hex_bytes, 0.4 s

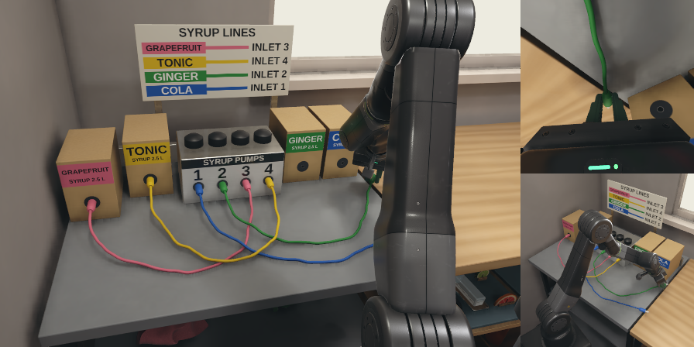R 337 541 925, 18 88 44, -93 0 37, 17. Camera 575, 2 51 86, 100 -5 0

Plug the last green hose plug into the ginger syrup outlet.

8C9A6D5E56C88135AEFFF
